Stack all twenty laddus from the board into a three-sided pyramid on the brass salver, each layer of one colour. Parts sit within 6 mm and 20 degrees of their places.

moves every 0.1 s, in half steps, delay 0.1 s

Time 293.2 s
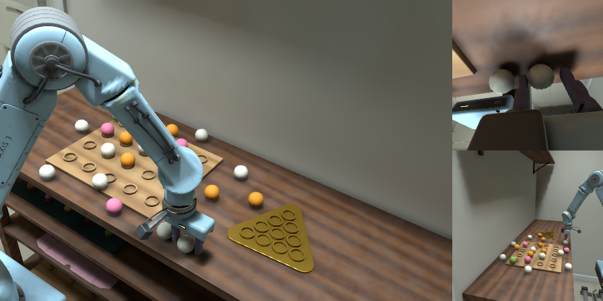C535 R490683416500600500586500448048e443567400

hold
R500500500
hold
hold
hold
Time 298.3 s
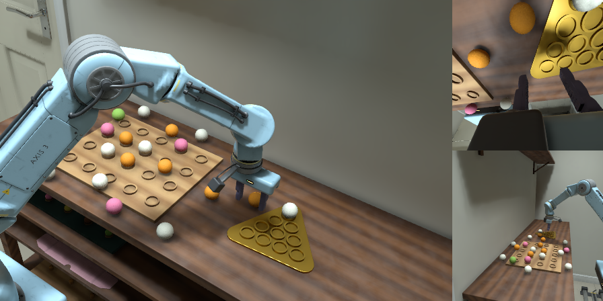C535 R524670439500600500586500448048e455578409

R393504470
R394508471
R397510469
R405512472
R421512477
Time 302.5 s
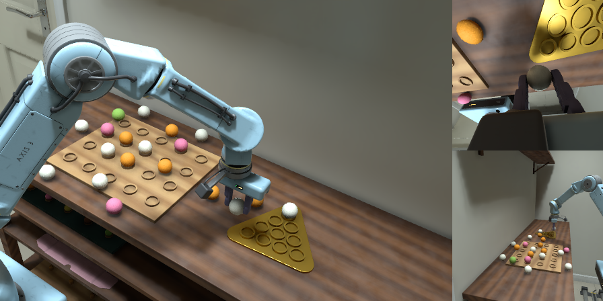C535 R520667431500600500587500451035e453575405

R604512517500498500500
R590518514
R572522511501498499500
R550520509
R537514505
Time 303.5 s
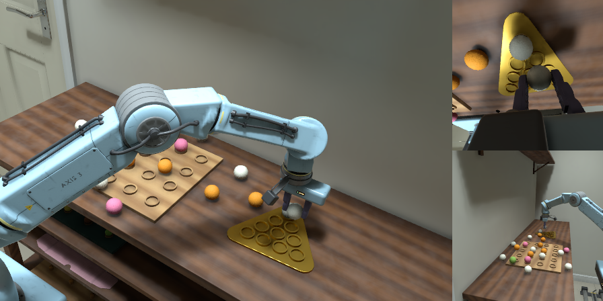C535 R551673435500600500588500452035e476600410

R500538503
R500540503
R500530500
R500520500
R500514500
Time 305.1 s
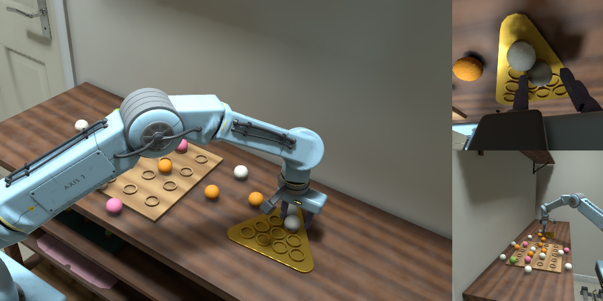C535 R551681436500600500588500453048e477602410

R472460547500516500500
R459478571500520500500
R453494582499520501500
R450498582499520501500
R450502582500520500500
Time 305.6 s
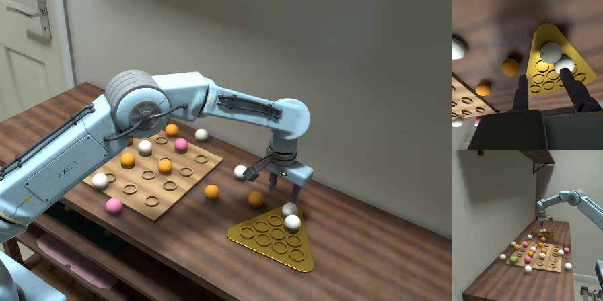C535 R543671448500600500581500441048e470597418

R451504584500520500500
R453506582501520501500
R453508579501520501500
R456510571500522500500
R465512560500520500500
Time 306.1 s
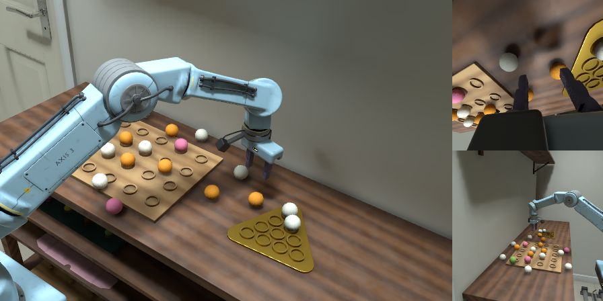C535 R529672472500600500567500425048e462598430

R478510541500516500500
R487506528500512500500
R492502515500508500500
hold
hold
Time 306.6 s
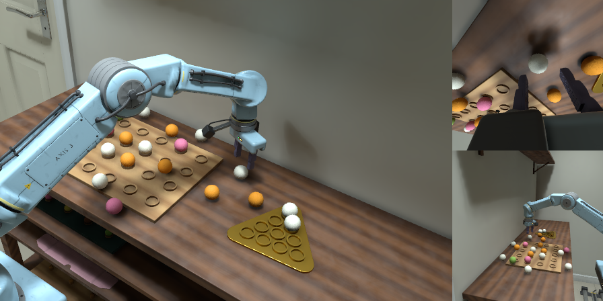C535 R523674483500600500555500417048e458601437

hold
hold
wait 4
R499522499
R496542498
R496544498
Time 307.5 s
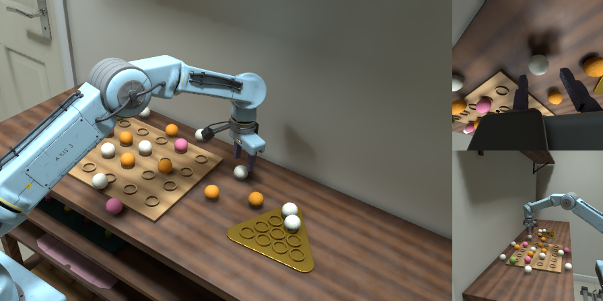C535 R523677483500600500555500417048e459601437

R500532500
R501522499
R503516497
R500508497
hold
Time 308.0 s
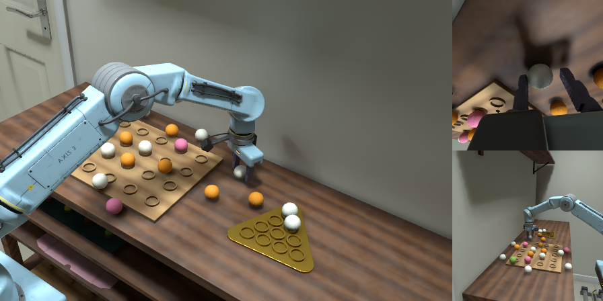C535 R523684482500600500555500417048e460604438

hold
R500500500500500500485
hold
hold
hold
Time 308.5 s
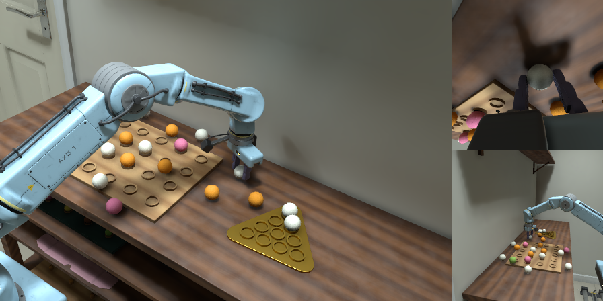C535 R523684482500600500555500417037e460604438

hold
hold
R500482500500500500497
R501462499
R506446492500506500500
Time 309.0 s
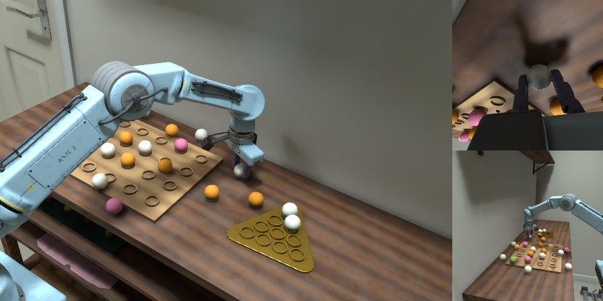C535 R523682482500600500555500417035e460603438

R514442480500516500500
R527448452500522500500
R541462429500524500500
R549478414500524500500
R550492412500524500500
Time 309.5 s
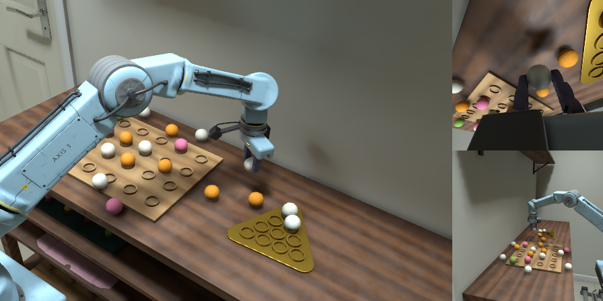C535 R530669470500600500540500408035e460597432

R550502412501524501500
R549508414500526500500
R543514425500526500500
R535518440500524500500
R527518458500520500500
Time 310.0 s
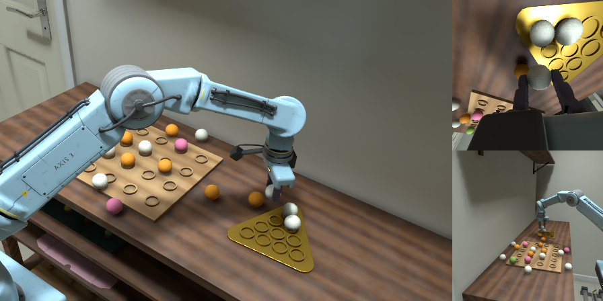C535 R541670450500600500520500402035e467597422

R517512471500516500500
R509506486
hold
R500500500
hold
R500502500
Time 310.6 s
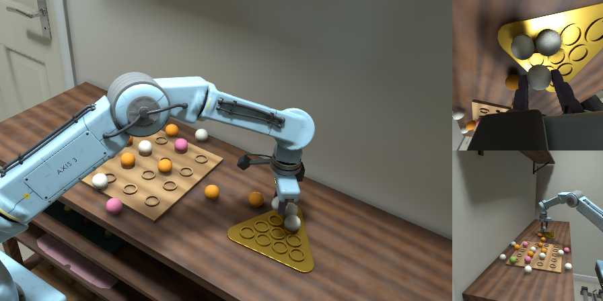C535 R546673443500600500508500400035e470599419

R497518500
R496536501
R497538500
R500530500
R500520500
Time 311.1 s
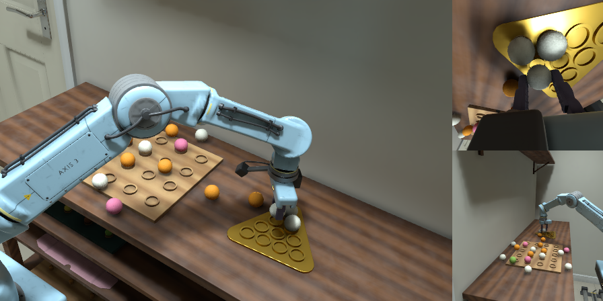C535 R545679443500600500508500400035e471600420

R500514500
R500508500
R500504500500500500513
hold
hold
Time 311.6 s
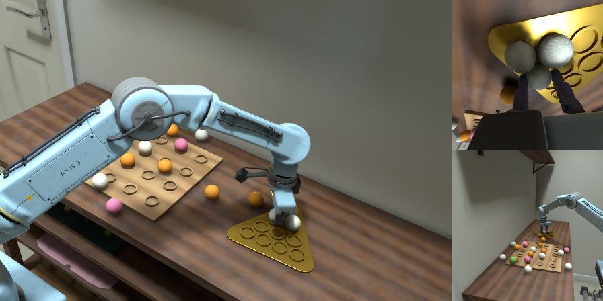C535 R545682443500600500508500400038e472602420

hold
hold
hold
R501482501
R497462503
R483446505500496500500
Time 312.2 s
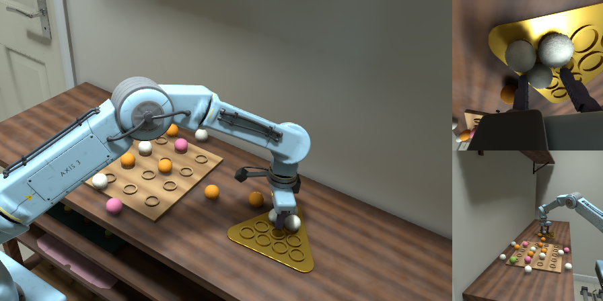C535 R545681443500600500508500400048e471601420

R466446507500492500500e461456505
R433460512500490500500e443440508
R406480517500488500500
R393490518500486500500
R391494516499488501500
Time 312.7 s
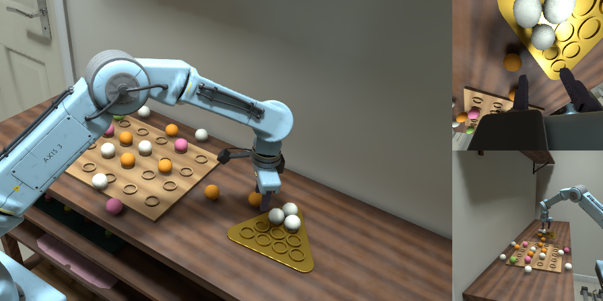C535 R531670446500600501516500401048e459587421

R393496518499488501500
R391496519500486500500
R391498516500486500500
R390498518499488501500
R393500518499488501500
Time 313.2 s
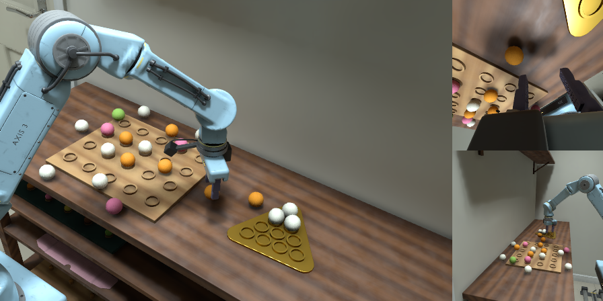C535 R502669450500600501528500404048e439573419

R394502517500486500500
R394500517500486500500
R391502516499488501500
R390504518499488501500
R393504518500488500500
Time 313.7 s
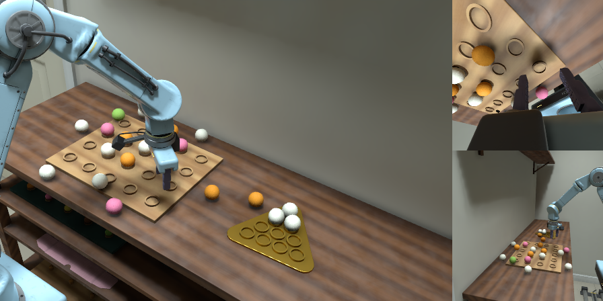C535 R472669455500600500539500408048e423564416

R393506518500486500500
R397506517500486503500
R408506515500488503500
R424506511500488500500
R443504508500488500500
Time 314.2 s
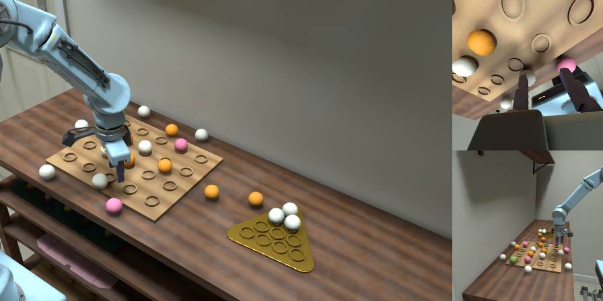C535 R444670460500600500550500413048e411560412

R461504505500492500500
R481502503500496500500
hold
hold
R500520503
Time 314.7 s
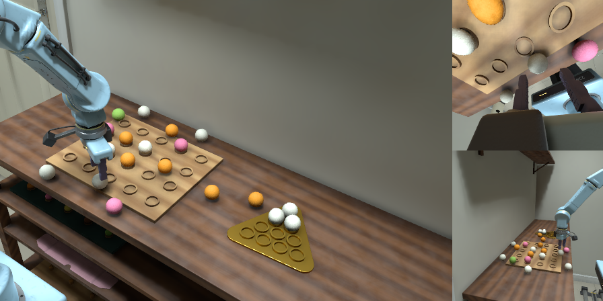C535 R435671461500600500555500417048e407559412

R500538503
R500540503
R500530500
R501522499
R502514496
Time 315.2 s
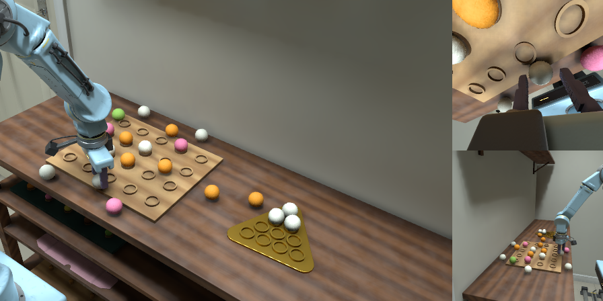C535 R435679461500600500555500417048e409562418

R502508496
hold
hold
R500500500500500500485
hold
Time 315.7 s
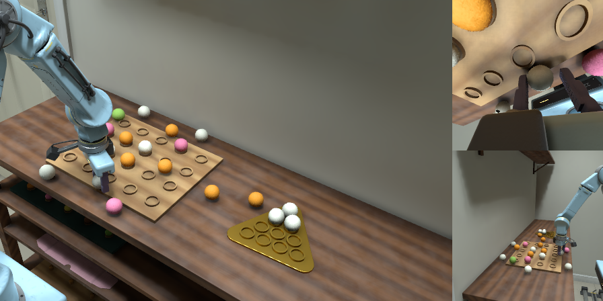C535 R435681461500600500555500417048e410563419

hold
hold
hold
hold
R500482500500500500497
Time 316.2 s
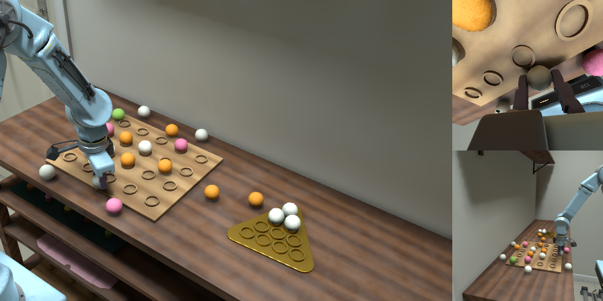C535 R435681461500600500555500417035e410563419

R501462499
R514448495500496500500
R533444492500492500500
R565460483500488500500
R592480474500488500500
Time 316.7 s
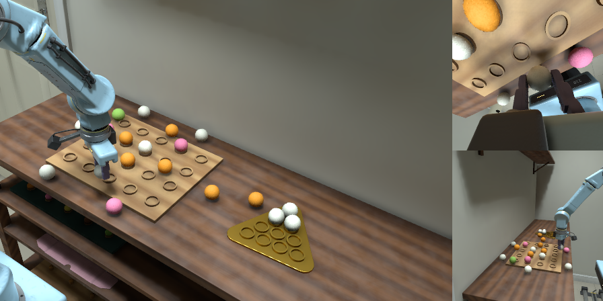C535 R439671460500600500558500418035e409560411

R605492471500488500500
R604494469500488500500
R602496471500488500500
R605496471500488500500
R607496469499488499500
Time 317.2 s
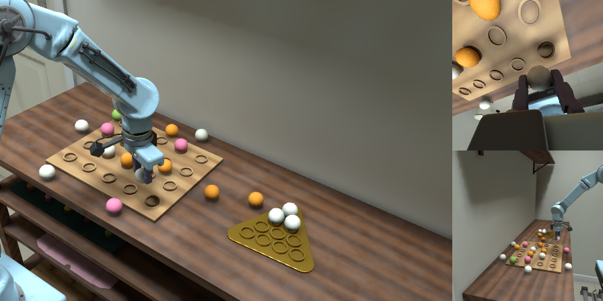C535 R466667452500600500567500426035e420561410

R608498471500488497500
R605500471501488499500
R607500469500488500500
R605502471500488500500
R602502471499488499500
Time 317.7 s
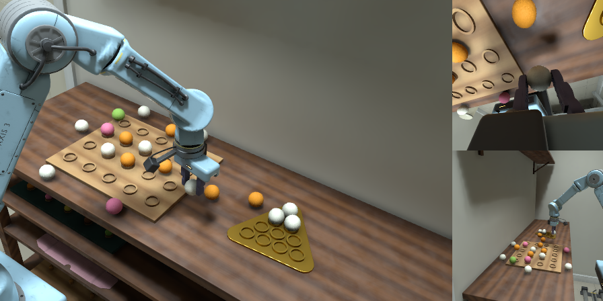C535 R495667444500600500575500434035e437567411

R604502469499488499500
R605504471501488499500
R604508472501488499500
R602512471500488500500
R588516475500488500500
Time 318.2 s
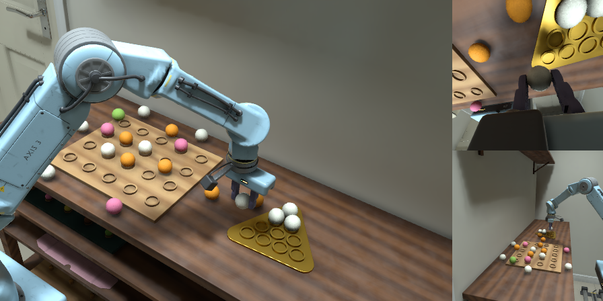C535 R524668435500600500583500444035e455578410

R572518479501488499500
R550516485500490497500
R535512491499494499500
R516506497500496500500
hold
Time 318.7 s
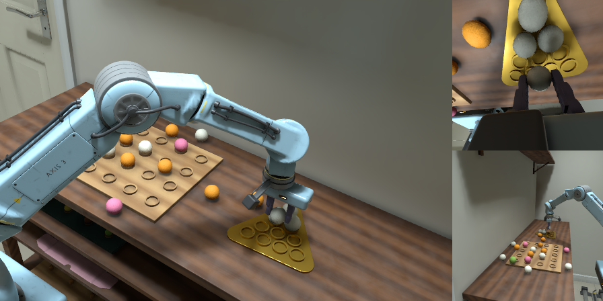C535 R541672430500600500588500452035e469590408

R500500500
hold
hold
hold
R501520499
R503538500
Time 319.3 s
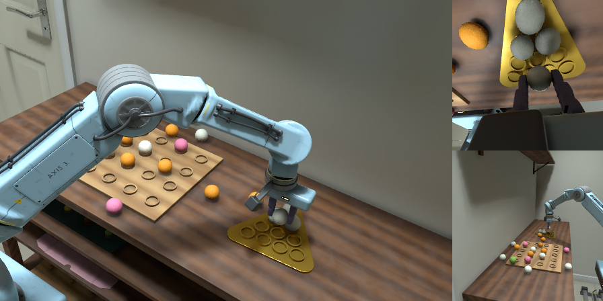C535 R542673430500600500588500453035e469590408

R503542500
R500530500
R500520500
R500516500
R500508500
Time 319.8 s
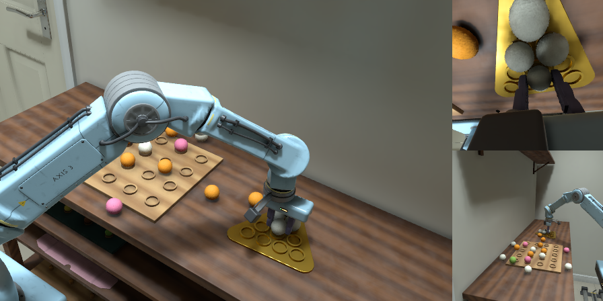C535 R542682430500600500588500453035e472594409

R500502500500500500513
hold
hold
R500500500
hold
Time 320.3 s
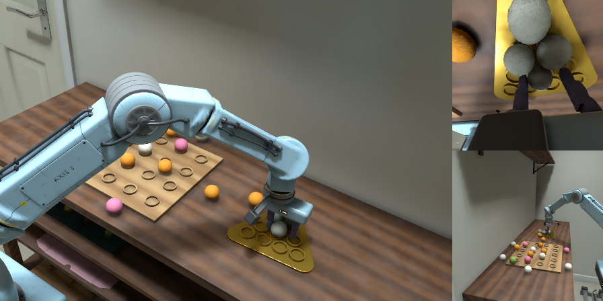C535 R542683430500600500588500453048e472594409

hold
R499482501
R496464504
R491448511501498499500
R484448525503498497500
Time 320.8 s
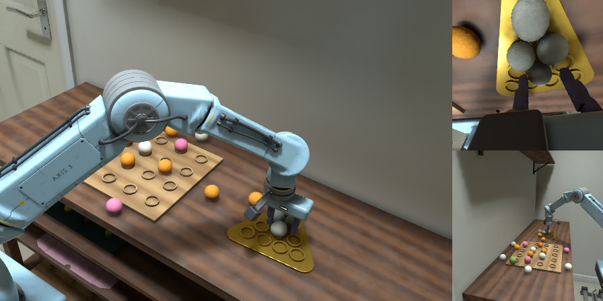C535 R542680430500600500588500453048e471592408

R470460551503496497500
R457480575504494499500
R452492588506494498500
R449496591504496496500
R451496589504496496500
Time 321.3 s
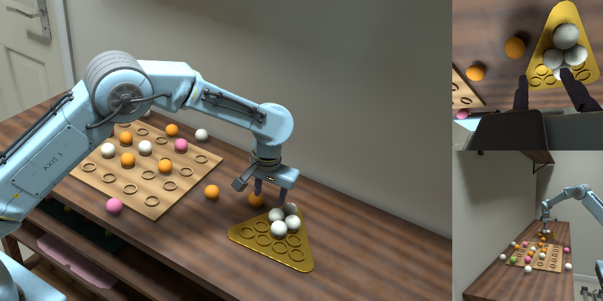C535 R533670446502600504590500456048e463586413

R451498589506494498500e468496542
R451500589506494498500
R451500589504494496500
R451502589504494496500
R451502589504494496500
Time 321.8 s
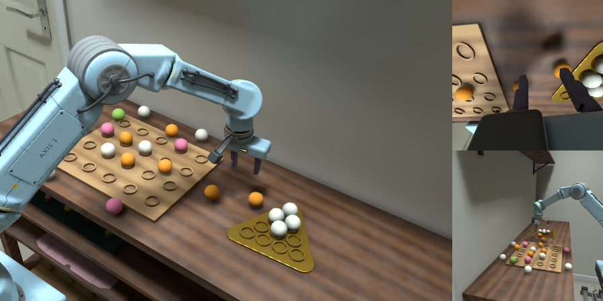C535 R520670470505599509592498461048e454585424

R451504592504494496500
R451504589506496498500
R451504589506496498500
R452506588504494496500
R451508589504494496500
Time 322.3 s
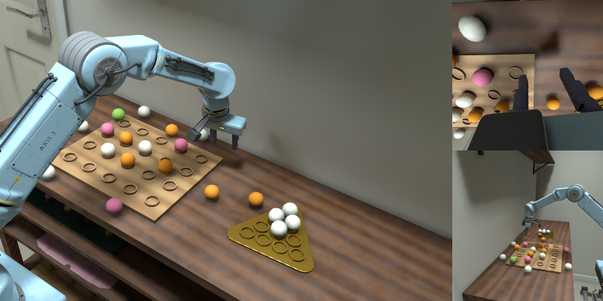C535 R506671495508599513594497465048e447589435

R454510587504496496500
R459510577504496496500
R465510563504494496500
R476508543504494496500
R484508530
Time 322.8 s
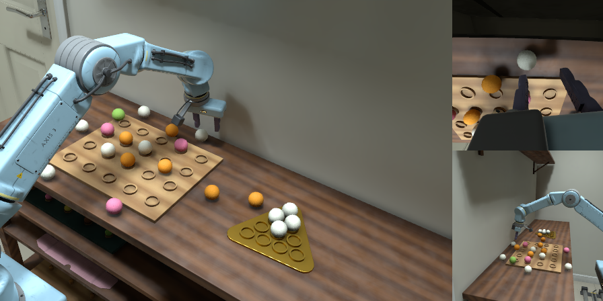C535 R494673517511598517595495470048e442595446

R491504516
hold
hold
hold
R499520499
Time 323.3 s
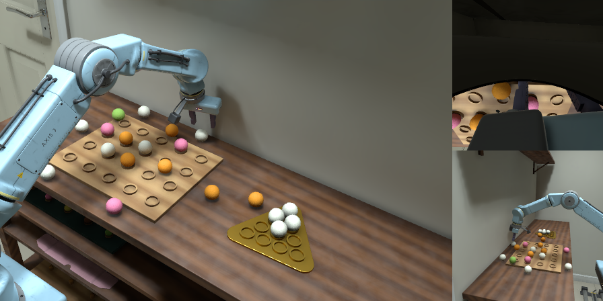C535 R492674521512598519596494471048e441597448

R497540497
R499544499
R501532499501500499500
R501522499
R501516499
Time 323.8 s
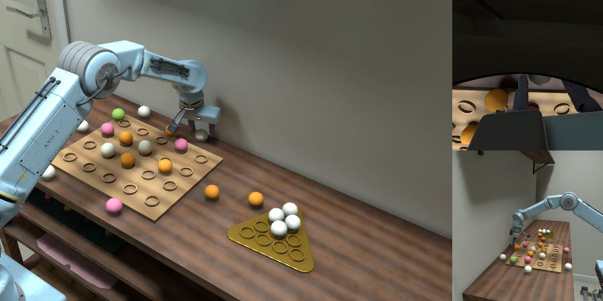C535 R492682520512597519596494471048e442600449

R503508500
hold
hold
R500500500500500500485
hold
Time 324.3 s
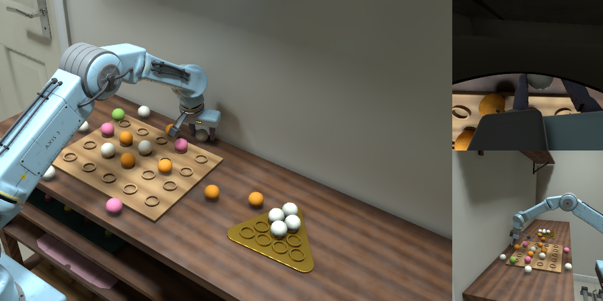C535 R492684520512597519596494471048e442600449

hold
hold
hold
hold
R500484500500500500497
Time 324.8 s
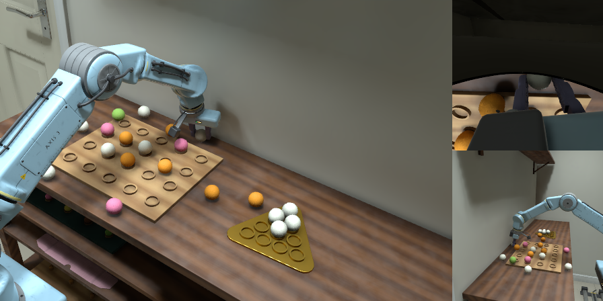C535 R492685520512597519596494471035e442600449

R500464497500498500500
R505446490497494500500
R513442478496490501500
R527450452494484500500
R541462426494482500500
